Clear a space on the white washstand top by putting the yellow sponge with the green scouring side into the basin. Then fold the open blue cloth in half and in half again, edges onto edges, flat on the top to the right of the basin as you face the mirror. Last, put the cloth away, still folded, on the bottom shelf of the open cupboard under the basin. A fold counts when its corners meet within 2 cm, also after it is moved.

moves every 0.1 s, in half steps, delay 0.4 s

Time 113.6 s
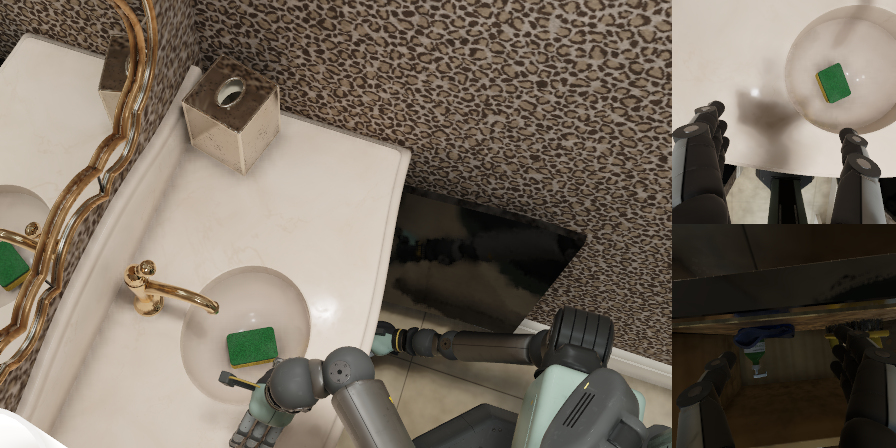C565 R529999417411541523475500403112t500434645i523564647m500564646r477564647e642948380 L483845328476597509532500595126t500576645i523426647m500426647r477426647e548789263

R491498470500512500500
R496498486500506500500
R500498496
hold
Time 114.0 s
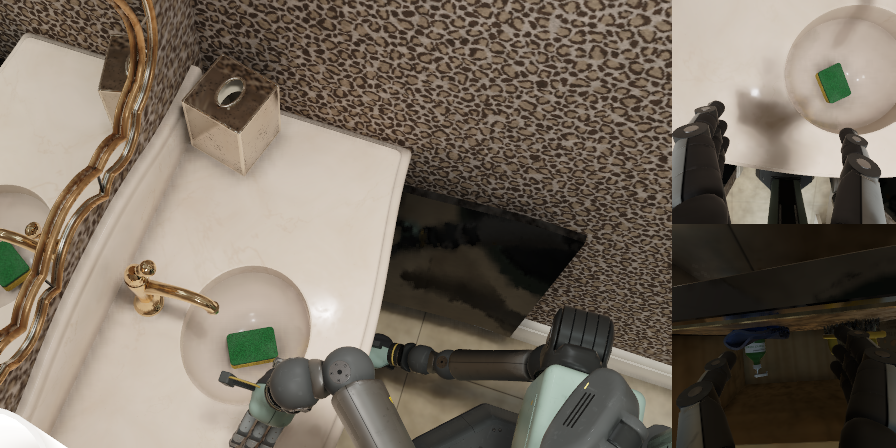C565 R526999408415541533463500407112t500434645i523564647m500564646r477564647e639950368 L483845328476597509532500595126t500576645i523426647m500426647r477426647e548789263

hold
R494496506496506498500t500503500i500498500m500498500r500498500
R488494512493514497500t500506500i500495500m500494500r500495500
R484492519490522495500t500510500i500491500m500491500r500492500
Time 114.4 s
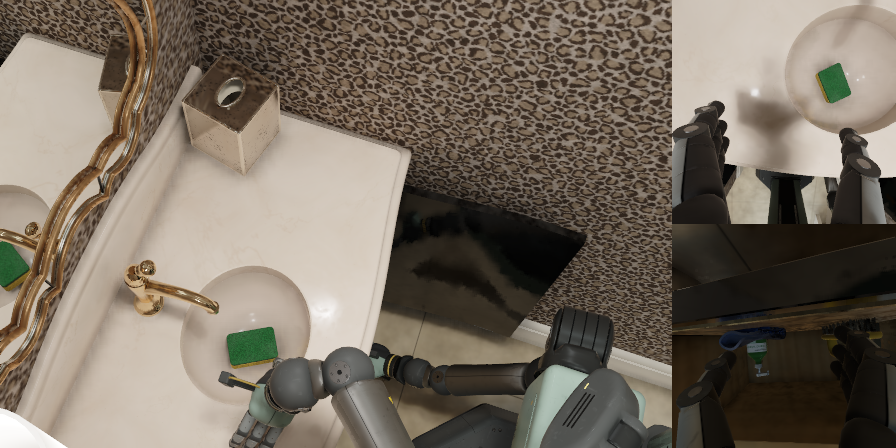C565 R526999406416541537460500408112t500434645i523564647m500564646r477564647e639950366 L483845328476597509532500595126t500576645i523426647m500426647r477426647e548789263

R482492525486528492500t500511500i500489500m500489500r500490500e466502467
R478490525483530492500i500495500m500495500r500495500
R476492526483532492500t500507500i500495500m500495500r500495500
R477494528483532492500t500499500i500499500m500499500r500499500
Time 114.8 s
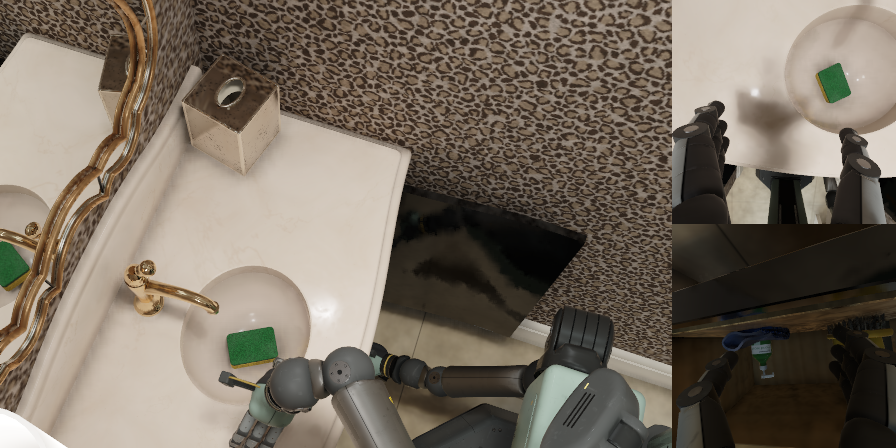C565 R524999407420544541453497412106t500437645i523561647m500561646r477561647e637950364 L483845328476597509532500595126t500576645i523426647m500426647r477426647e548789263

R478496525483532492500i500496500m500496500r500497500
R477498528485532490500t500496500i500498500m500498500r500499500
R476500526485530490500t500501500i500498500m500498500r500497500
R478502525483530492500r500499500
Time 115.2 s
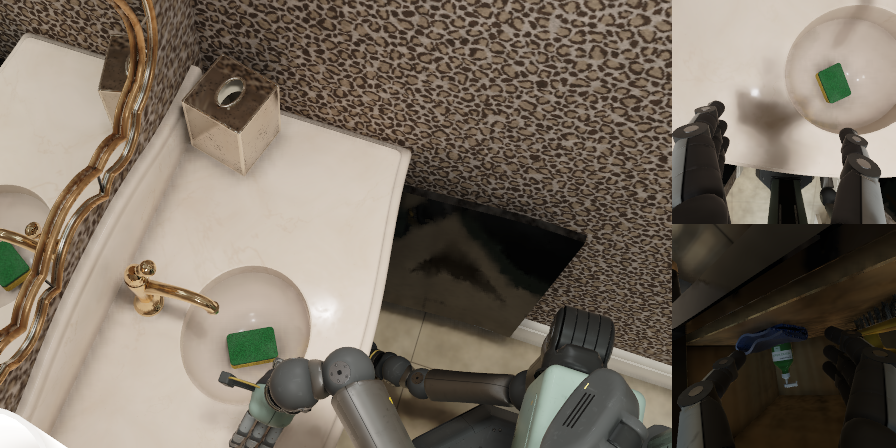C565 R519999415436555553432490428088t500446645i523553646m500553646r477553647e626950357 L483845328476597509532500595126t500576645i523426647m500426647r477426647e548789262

R480502524484528493500t500506500i500497500m500497500r500497500
R484500519489522493500t500502500i500499500m500499500r500499500
R488500512492516495500
R496498505496508498500t500502500
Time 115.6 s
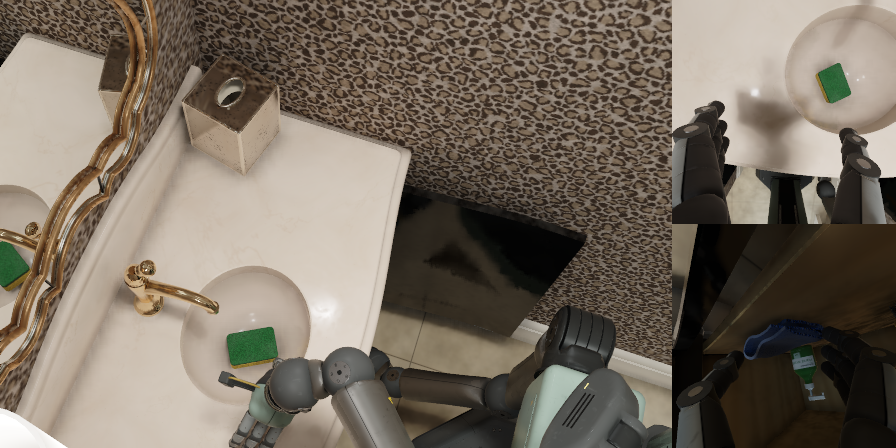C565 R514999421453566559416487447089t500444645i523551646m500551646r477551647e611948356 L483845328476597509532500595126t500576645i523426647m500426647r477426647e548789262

R499498503
Rt500502500
hold
Rt500501500i500498500m500498500r500498500
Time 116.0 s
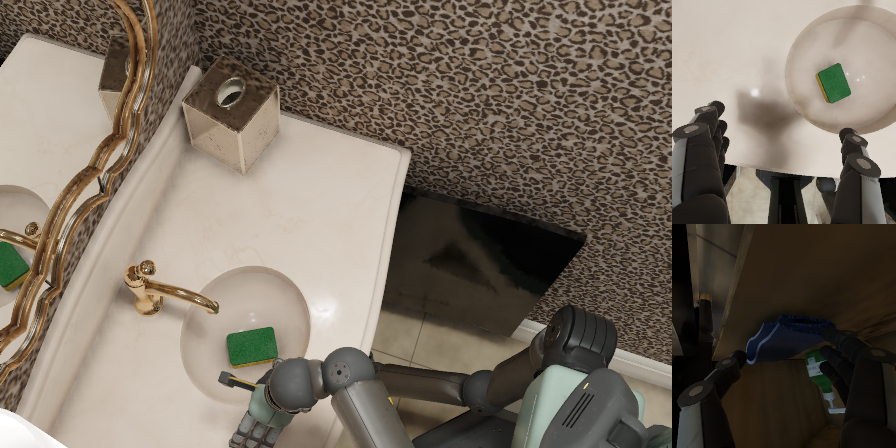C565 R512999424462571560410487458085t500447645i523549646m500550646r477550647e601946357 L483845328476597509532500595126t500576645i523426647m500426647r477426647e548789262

R501498497499502503500i500499500m500499500r500499500
R500498496t500505500i500497500m500497500r500497500
R501498495499504503500t500503500i500497500m500497500r500497500e500500504
R502498496499504503500t500504500i500495500m500495500r500495500e501500509
R502500496499504503500t500503500i500495500m500495500r500495500e499500503
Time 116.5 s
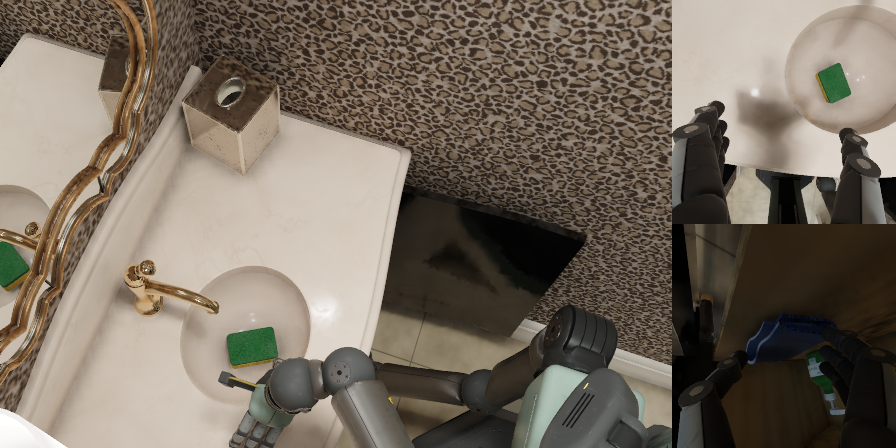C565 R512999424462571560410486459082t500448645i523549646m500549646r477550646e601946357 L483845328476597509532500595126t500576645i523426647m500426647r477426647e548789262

R501500495499504503500t500504500i500495500m500495500r500495500
R499498494498504504500t500507500i500495500m500495500r500495500
R500498496t500510500i500495500m500495500r500495500
R501500495499504503500t500509500i500495500m500495500r500495500e499500505
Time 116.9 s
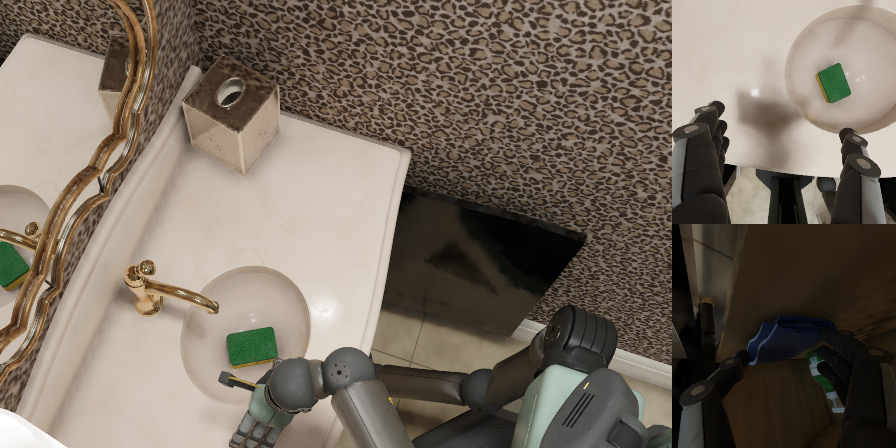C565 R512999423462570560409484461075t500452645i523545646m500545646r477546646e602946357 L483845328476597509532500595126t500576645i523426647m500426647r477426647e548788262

R502500496499504503500t500504500i500495500m500495500r500495500
R501498497499504503500t500505500i500495500m500495500r500495500
R500498496499504503500t500505500i500495500m500495500r500494500
R499498494499504503500i500495500m500495500
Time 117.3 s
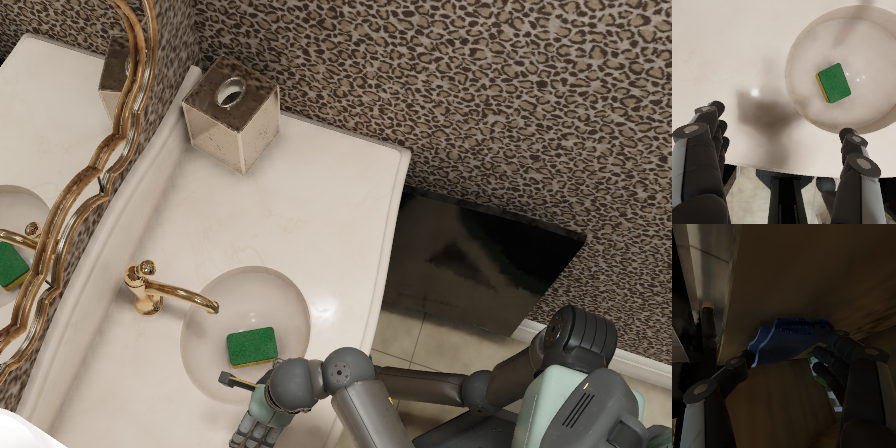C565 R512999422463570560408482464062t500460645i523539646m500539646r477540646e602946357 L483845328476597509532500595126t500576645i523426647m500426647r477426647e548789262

R501500495499504503500t500505500i500495500m500495500r500495500
R502500496499504503500t500505500i500495500m500495500r500495500e501500506
R501500497499502503500i500496500m500496500r500495500e503502512
R501504497498502501500t500504499i500498500m500498500r500498500e500500512
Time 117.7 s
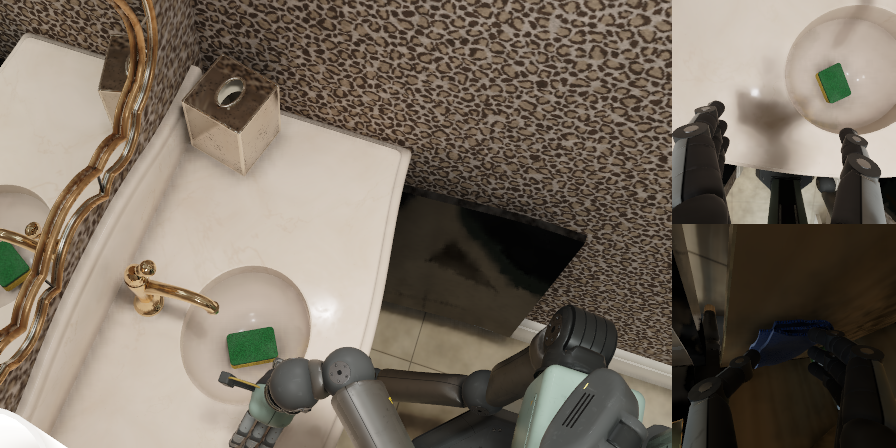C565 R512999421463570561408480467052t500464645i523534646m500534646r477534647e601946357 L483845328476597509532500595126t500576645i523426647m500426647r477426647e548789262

R501508497t500502500r500499500e495498510
R501508502t500503499i500499500m500499500r500499500e492496510
R500510500t500501500
R497508499
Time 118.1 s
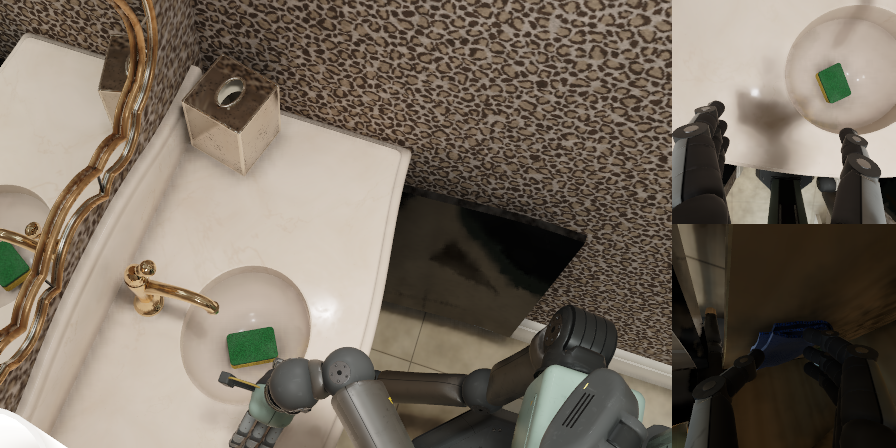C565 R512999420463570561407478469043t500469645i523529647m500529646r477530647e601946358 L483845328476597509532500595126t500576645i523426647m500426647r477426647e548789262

R497508499t500499500
R497506502
R497506502
R498504501
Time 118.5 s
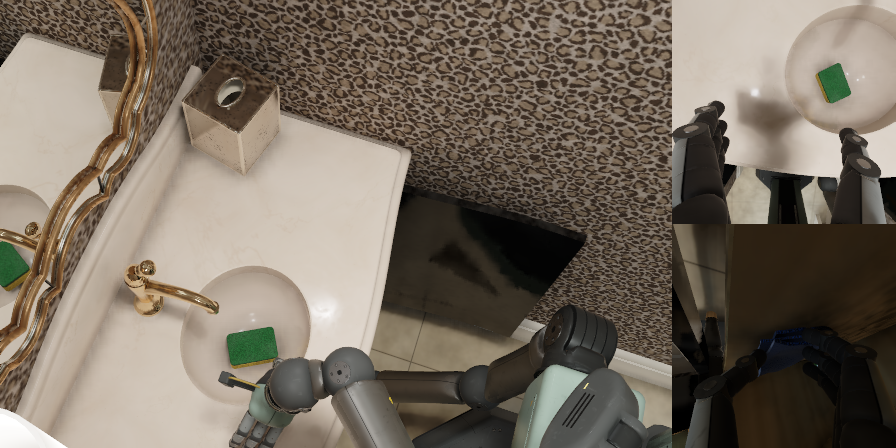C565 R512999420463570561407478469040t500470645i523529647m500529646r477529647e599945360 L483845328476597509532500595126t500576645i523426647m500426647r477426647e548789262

Rt500501500i500498500m500499500r500498500
R501498502499502503500t500502500i500499500r500499500
R504498502t500505499i500497500m500497500r500497500
R505498501498504504500t500509498i500496499m500496499r500496499
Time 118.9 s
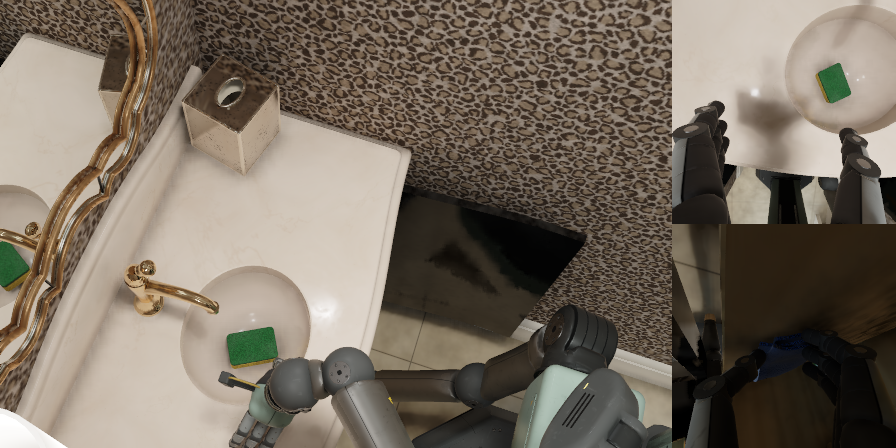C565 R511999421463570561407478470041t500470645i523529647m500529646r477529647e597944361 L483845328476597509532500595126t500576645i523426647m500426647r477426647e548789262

R505498501498506504500t500509498i500496499m500495499r500495499
R504498502499506505500i500496499m500495499
R504498502499506505500t500505499i500496500r500496500
R505498501498506504500t500504500i500496500m500496500
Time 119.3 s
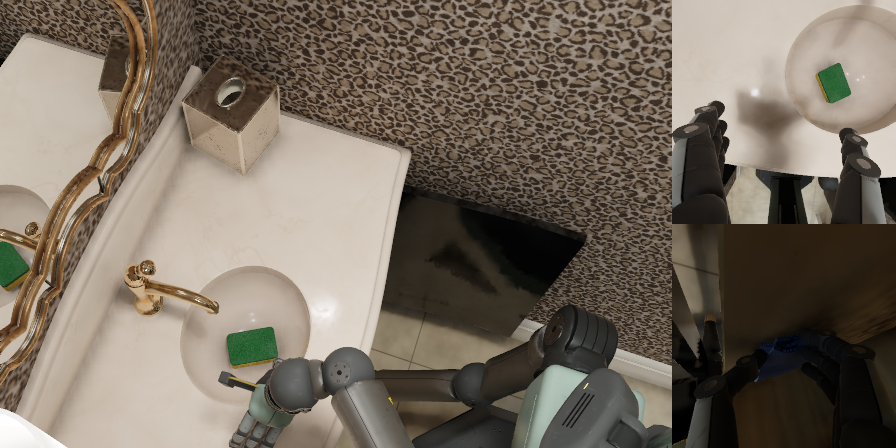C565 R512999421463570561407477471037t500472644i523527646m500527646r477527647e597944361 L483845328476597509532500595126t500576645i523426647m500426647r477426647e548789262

R505498501498506504500t500504500r500497500
R507498503497506507500t500504500i500497500m500496500r500497500
R505498501497506507500t500504500i500497500r500497500
R503498501498504504500i500497500m500496500r500496500
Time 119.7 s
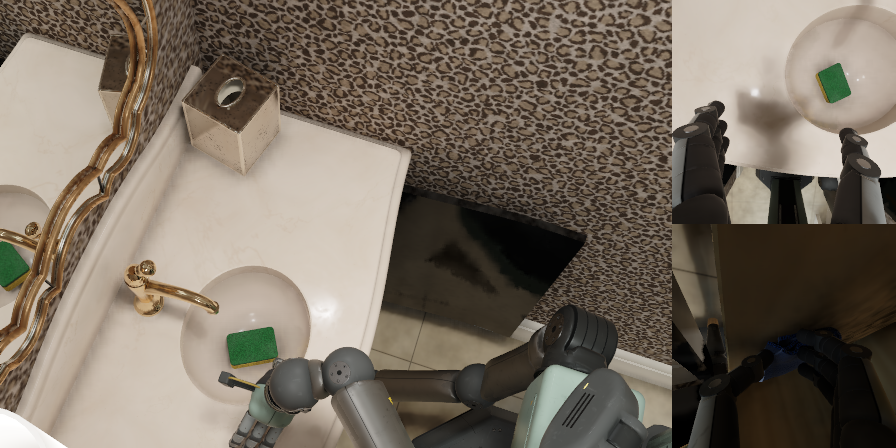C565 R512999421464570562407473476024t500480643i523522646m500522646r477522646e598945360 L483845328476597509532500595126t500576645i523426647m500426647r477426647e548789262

R500498500t500503500i500497500m500496500
Rt500503499i500497499r500496499
Rt500504499i500497499m500496499
R502494496t500502500i500498500m500497500r500498500
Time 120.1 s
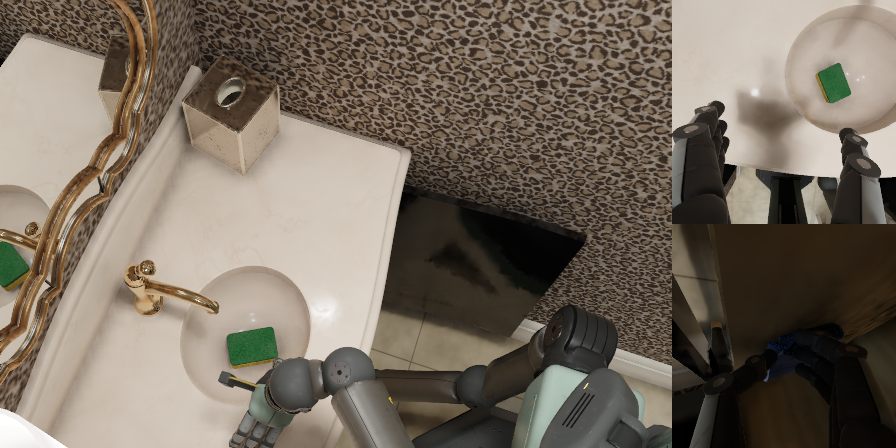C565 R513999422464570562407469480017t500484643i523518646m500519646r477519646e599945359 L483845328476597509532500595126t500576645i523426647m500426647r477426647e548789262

R503490493t500500501m500498500
R506488491t500497501i500501501m500501500r500501501
R508486490t500495502i500502501m500502501r500503501
R509484488t500490502i500507501m500507501r500507501
R510482485t500495502i500503501m500503501r500503501
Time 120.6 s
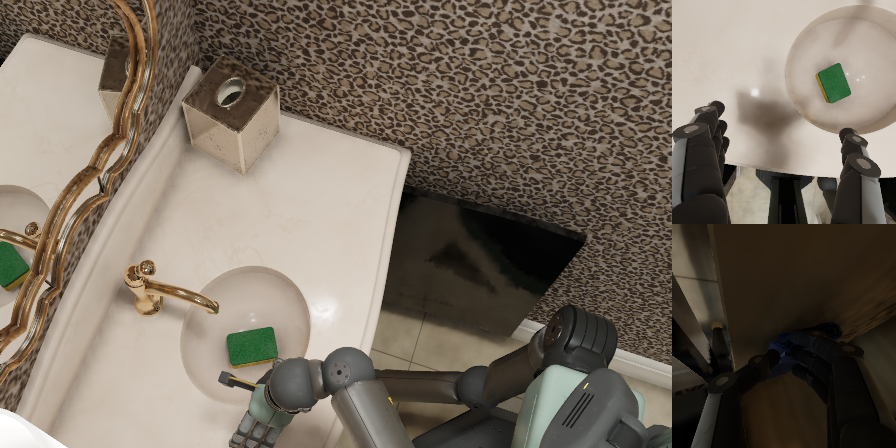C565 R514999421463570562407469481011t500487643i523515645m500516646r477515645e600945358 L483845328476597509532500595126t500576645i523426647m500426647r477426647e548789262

R510482485t500493501i500505500m500505500r500505500e523506495
R508482486t500498500i500501500m500501500r500501500e522506501
R506486491t500495500i500504500m500504500r500504500e513504499
R505492492t500493500i500507500m500507500r500507500e505502497
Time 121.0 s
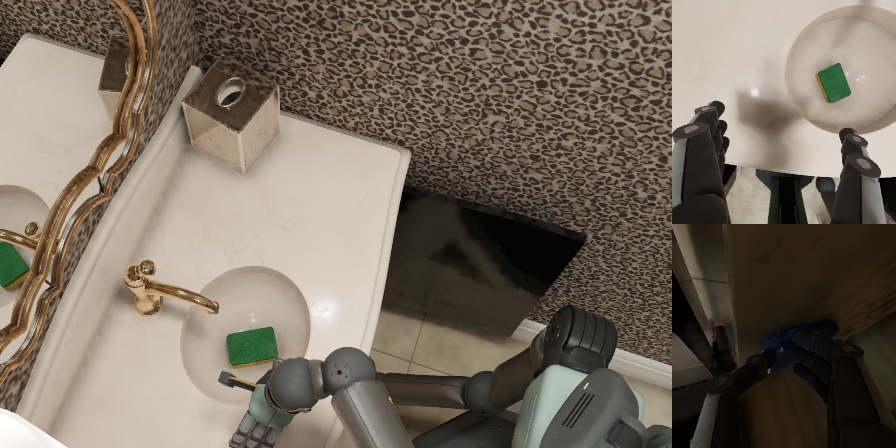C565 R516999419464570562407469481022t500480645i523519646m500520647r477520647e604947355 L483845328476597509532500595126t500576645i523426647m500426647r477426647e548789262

Rt500493500i500507500r500507500
hold
Rt500497500
R500496500
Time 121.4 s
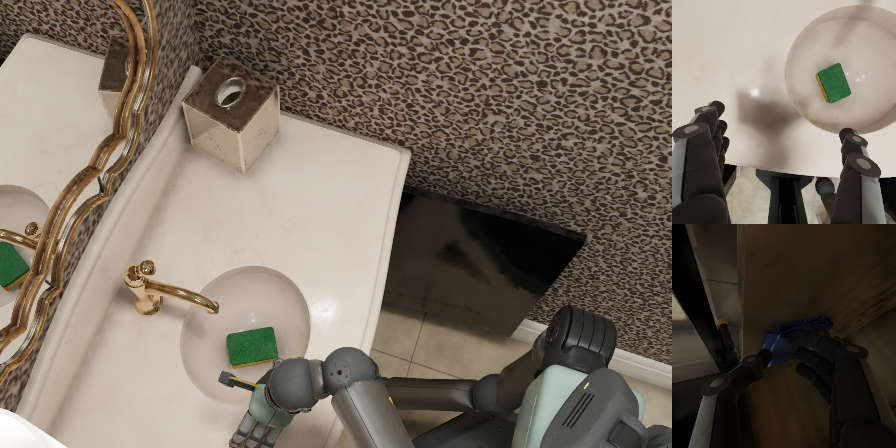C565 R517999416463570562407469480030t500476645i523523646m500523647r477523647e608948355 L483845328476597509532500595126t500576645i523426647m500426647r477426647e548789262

hold
Rt500498500i500501500m500501500r500501500
R503500498504494500500t500495500i500505500m500505500r500505500
R505500497508488502500t500492500i500508500m500508500r500508500
R509500495513480502500t500489500i500511500m500511500r500511500
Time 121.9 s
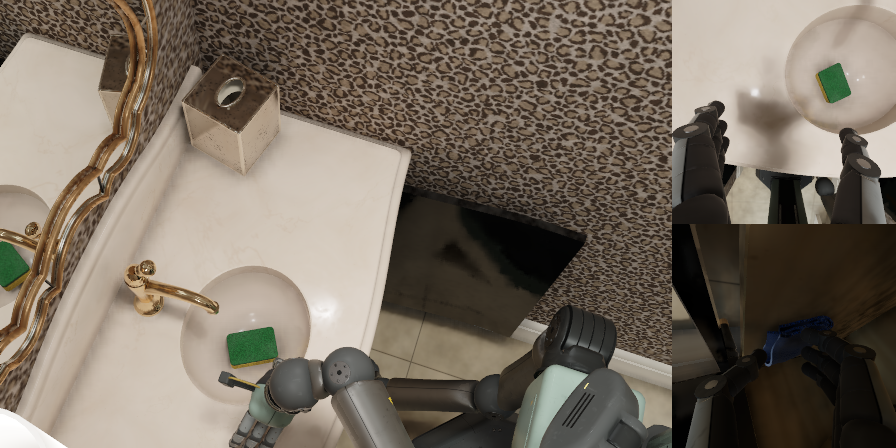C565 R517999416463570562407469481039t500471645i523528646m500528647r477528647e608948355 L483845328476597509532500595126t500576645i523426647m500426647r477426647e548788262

R512500493514474501500t500488500i500512500m500512500r500512500
R512500493515472502500t500487500i500512500m500512500r500512500
R512502493518470503500t500487500i500512500m500512500r500512500
R513502490518470503500t500487500i500512500m500512500r500512500
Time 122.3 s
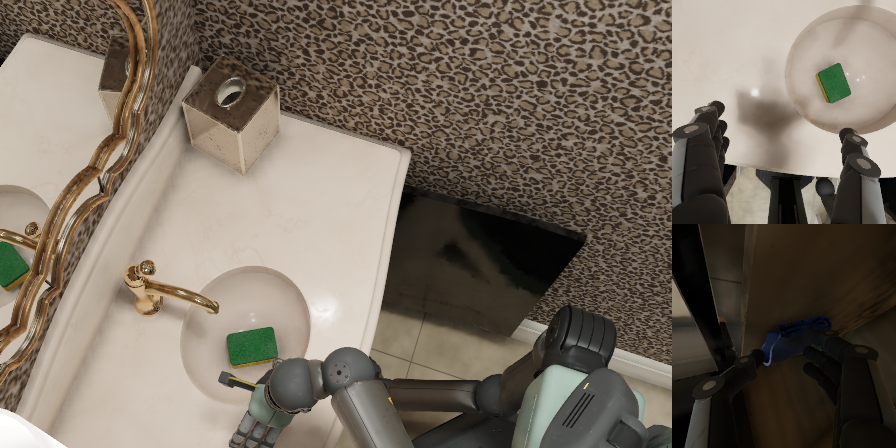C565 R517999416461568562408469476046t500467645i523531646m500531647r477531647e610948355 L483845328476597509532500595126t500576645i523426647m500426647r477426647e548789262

R514502492517470501500t500487500i500512500m500512500r500512500
R512500493517470501500t500487500i500512500m500512500r500512500
R512500493517470501500
R512500493518470503500
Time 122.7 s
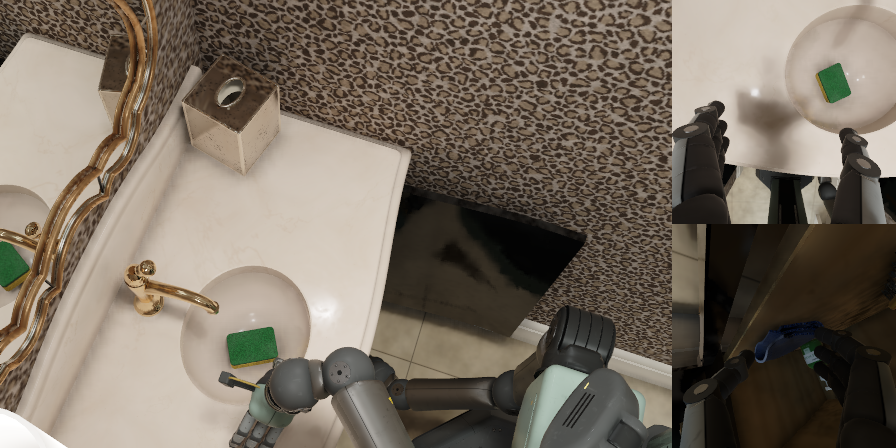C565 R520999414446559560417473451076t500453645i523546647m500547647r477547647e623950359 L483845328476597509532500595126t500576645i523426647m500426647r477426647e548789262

R510500494518470503500
R511502491517470501500
R511500491515470502500
R512500493515470502500
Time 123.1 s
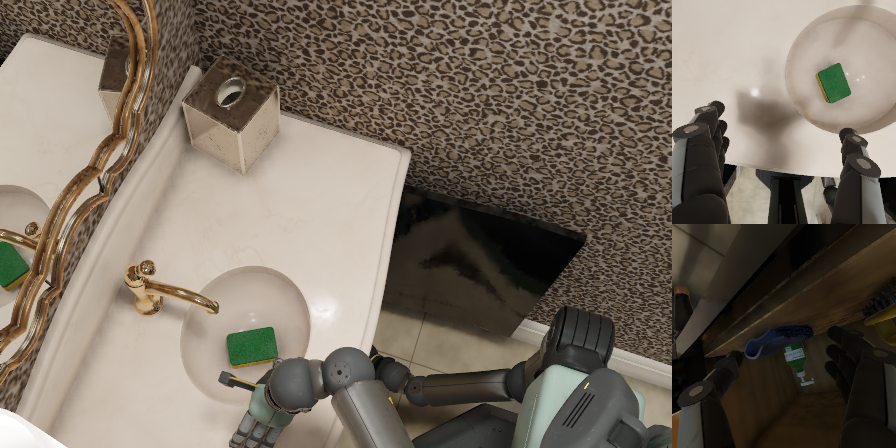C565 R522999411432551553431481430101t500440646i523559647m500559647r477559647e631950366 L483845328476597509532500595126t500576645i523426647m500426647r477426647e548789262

R513500494514474501500
R509500495512480500500
R505500497508486502500
R502500499504492502500
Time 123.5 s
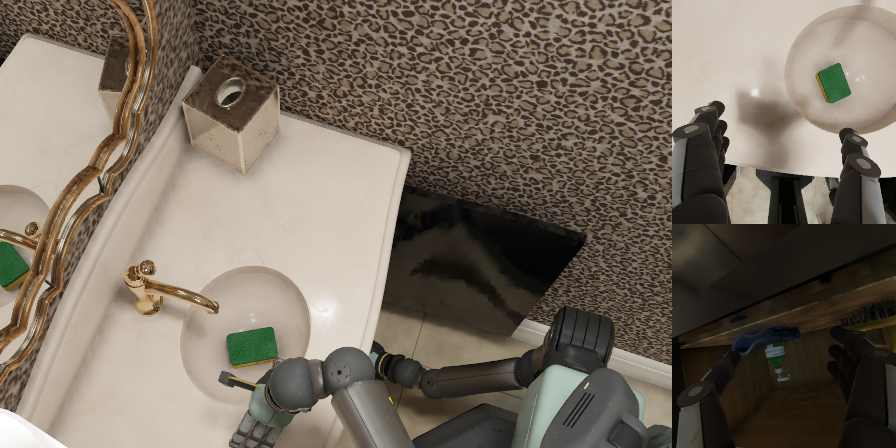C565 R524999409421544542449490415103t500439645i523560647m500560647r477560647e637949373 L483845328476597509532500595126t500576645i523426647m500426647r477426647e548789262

R500498500
hold
hold
R498496504500504493500t500502500i500499500r500499500
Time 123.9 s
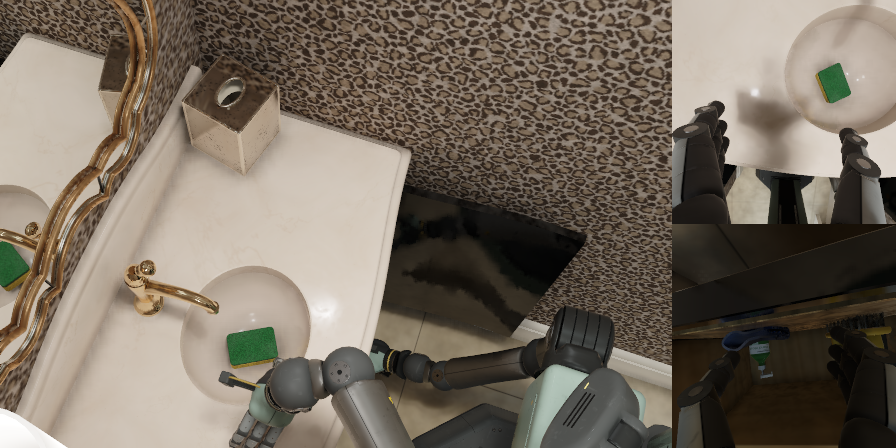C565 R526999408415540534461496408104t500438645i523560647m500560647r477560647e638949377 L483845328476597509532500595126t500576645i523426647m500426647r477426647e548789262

R494492509499510487500t500505500i500495500m500496500r500496500
R488488512497514480500t500509500i500492500m500493500r500492500
R485488514499516475500t500511500i500489500m500490500r500489500
R483486518500518472500t500499500i500501500m500501500r500501500
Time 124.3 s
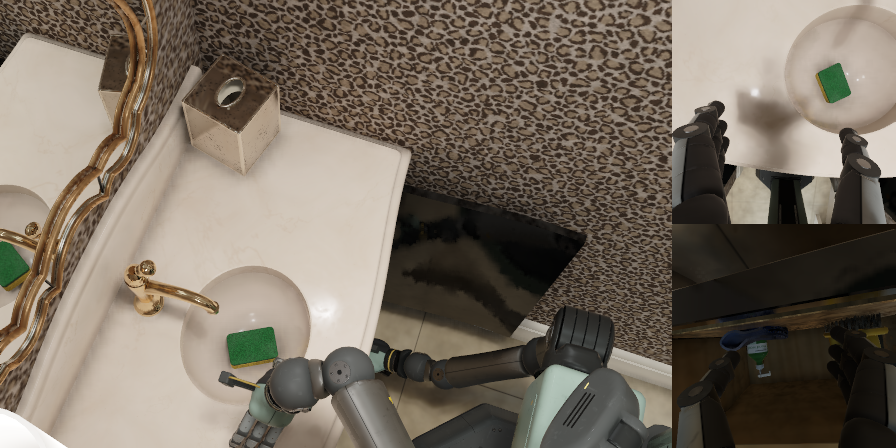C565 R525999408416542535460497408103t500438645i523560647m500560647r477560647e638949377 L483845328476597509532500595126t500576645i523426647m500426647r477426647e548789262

R483486518497520472500t500502500i500499500m500500499r500499500
R484488517497520472500t500496500i500498500m500499500r500499500
R484490517497518472500t500502500
R484492517497516476500t500504499i500495500m500495500r500496500
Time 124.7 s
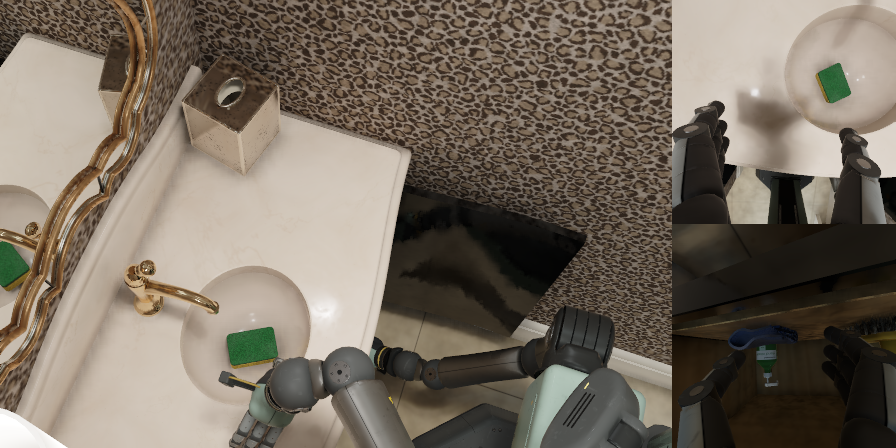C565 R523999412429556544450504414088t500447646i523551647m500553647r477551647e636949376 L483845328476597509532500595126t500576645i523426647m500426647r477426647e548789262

R487496517497514480500t500505499m500496500r500496500
R488500519499510482500m500496500
R488500519498510485500t500503500
R491502520499510487500t500501500i500498500
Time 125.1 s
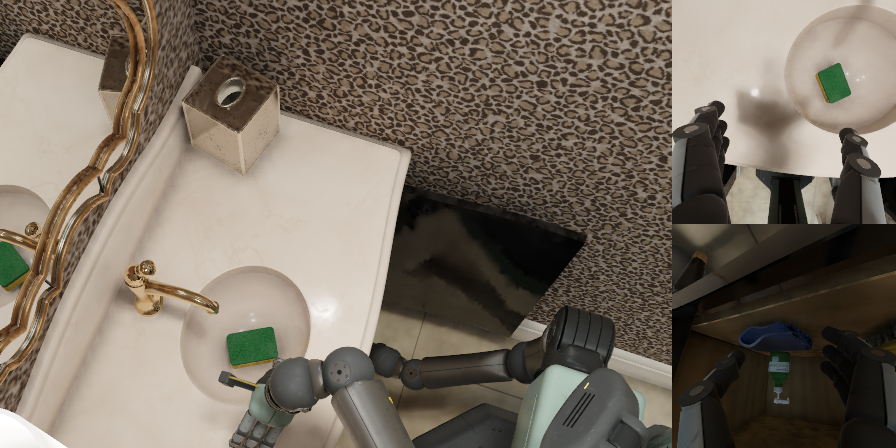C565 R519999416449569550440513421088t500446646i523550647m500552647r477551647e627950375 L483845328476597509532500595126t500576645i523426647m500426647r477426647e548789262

R492502517500508488500t500499500i500500499
R494500513t500499500i500499500
R499498510t500501500i500501500
R503498512
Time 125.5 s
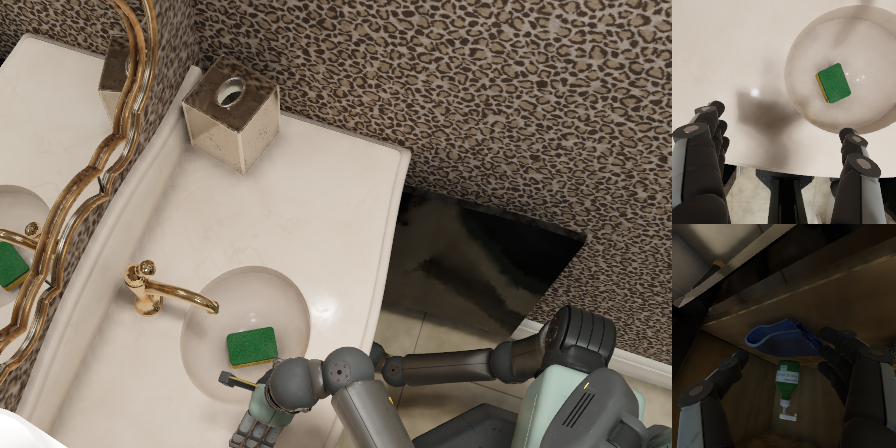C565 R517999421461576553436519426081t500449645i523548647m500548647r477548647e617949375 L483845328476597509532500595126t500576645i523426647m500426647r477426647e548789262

R501498513
R501498513
R500498512
R501498513
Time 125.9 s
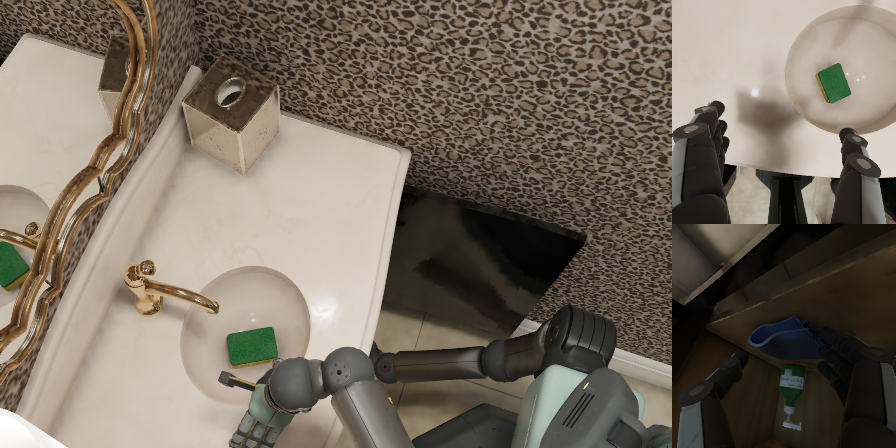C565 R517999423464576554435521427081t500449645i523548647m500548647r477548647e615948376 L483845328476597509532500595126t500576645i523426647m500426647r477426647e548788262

R501498513
R501498513
R500498512
R500496507
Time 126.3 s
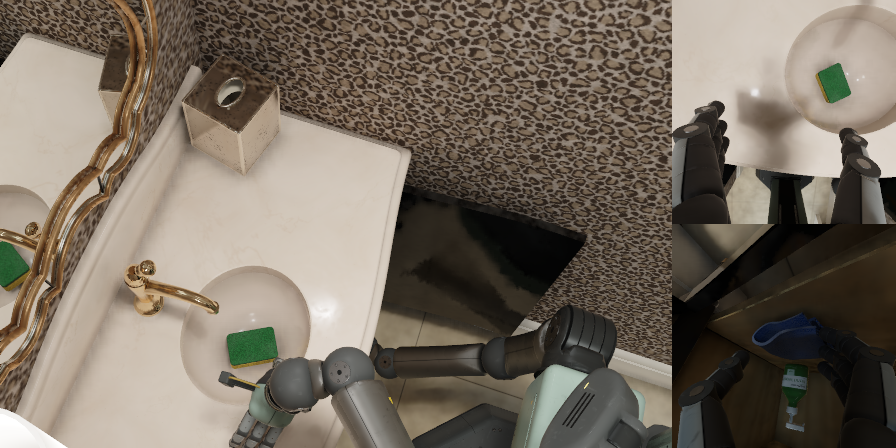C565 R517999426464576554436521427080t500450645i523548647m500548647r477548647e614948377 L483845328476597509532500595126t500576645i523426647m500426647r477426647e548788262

hold
R501492502
R501486506
R501486513
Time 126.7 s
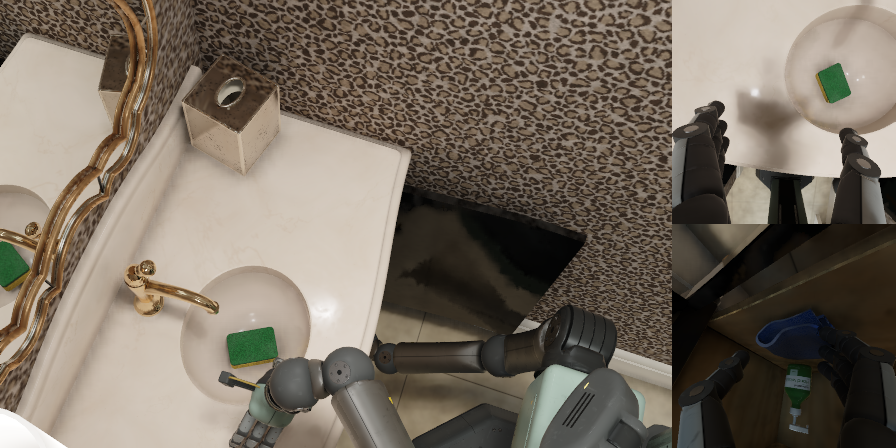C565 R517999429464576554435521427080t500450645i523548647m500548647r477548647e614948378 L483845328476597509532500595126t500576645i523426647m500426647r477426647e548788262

R500490516
R499494517
R498500515
R498508508
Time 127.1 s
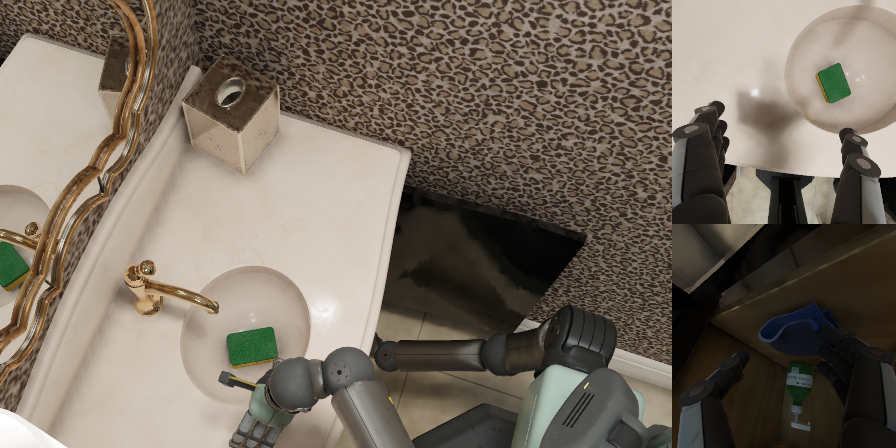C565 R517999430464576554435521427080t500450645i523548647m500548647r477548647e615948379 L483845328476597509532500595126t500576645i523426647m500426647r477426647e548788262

R499510503
R502510499
R502510499
hold
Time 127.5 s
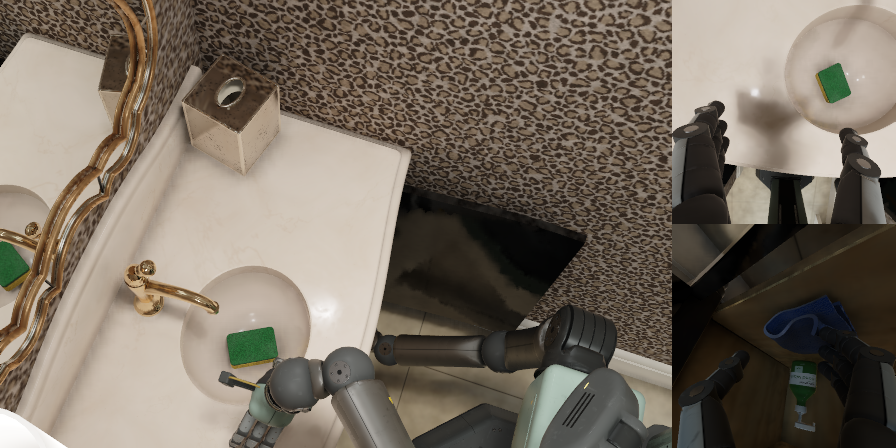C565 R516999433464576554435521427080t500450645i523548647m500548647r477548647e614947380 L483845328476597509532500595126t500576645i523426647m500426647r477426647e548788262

hold
hold
hold
R500492500
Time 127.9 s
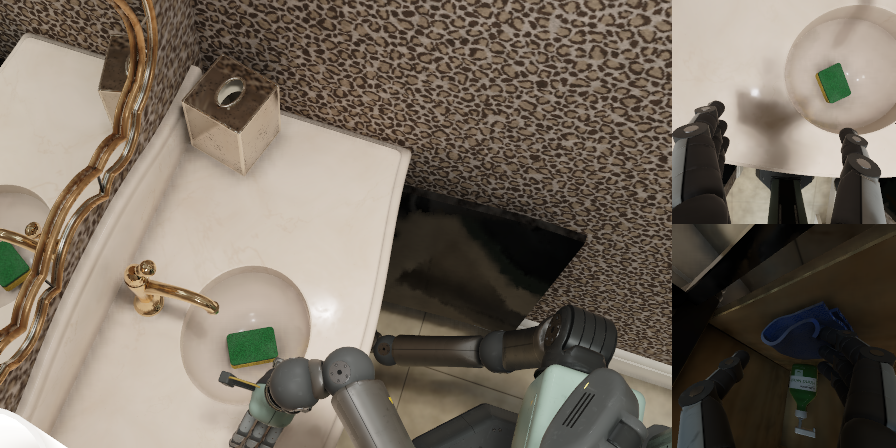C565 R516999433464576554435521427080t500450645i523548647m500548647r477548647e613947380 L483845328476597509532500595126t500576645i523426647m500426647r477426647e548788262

R502484499
R501478495
R502478487
R502480476
R502486464
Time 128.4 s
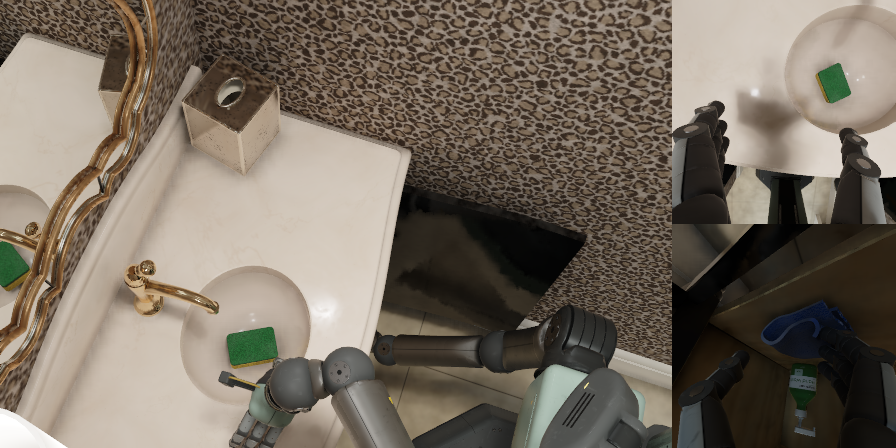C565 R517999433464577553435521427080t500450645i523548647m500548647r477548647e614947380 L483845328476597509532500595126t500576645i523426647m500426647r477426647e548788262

R502490457
R502494454
R502496461
R501498471
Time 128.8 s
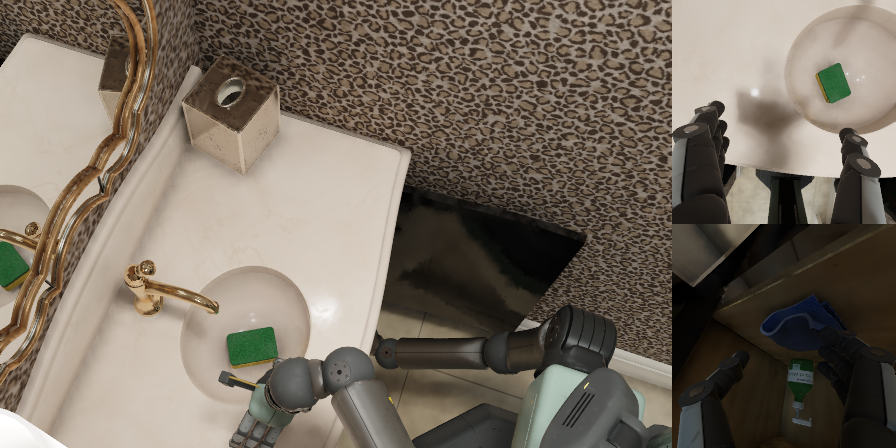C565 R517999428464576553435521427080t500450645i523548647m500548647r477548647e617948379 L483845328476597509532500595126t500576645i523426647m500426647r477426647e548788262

R500498484
hold
hold
hold
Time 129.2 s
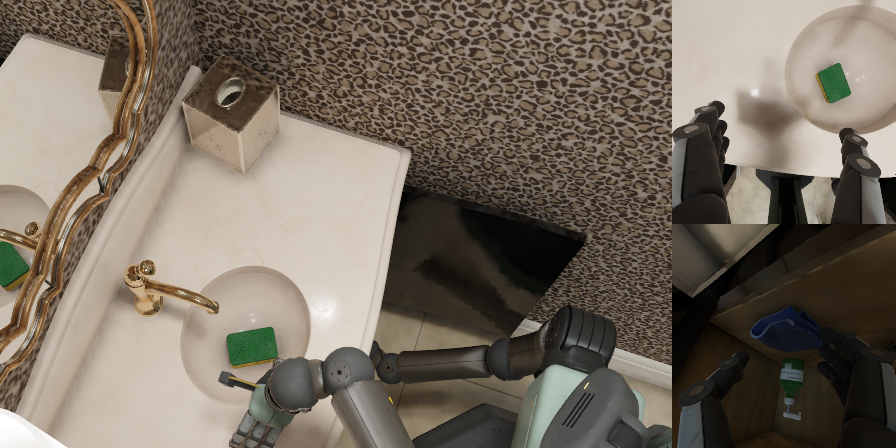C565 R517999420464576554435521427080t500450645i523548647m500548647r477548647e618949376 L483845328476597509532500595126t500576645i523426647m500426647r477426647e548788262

hold
R499494522
R498490543
R497492553
R496496551e492496514
R497500549
